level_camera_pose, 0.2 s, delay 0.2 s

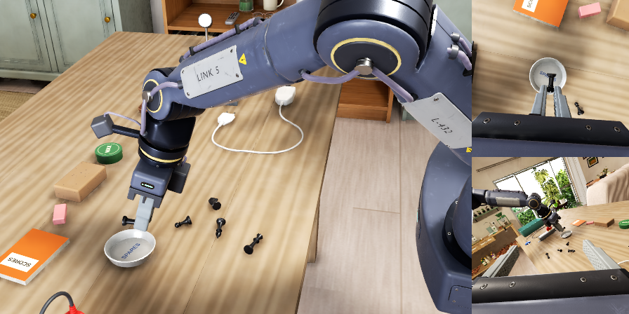R 134 379 952, -68 7 -73, -66 35 66, 110. L -156 518 666, -31 95 4, 14 0 99, 12. Camera 1385, -2 53 85, 100 3 0
R534595488432507427434535566110 L461629417469595504514500599012

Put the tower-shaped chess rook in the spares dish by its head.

R534595488432507427433535566110 L461631415469595504515500599010
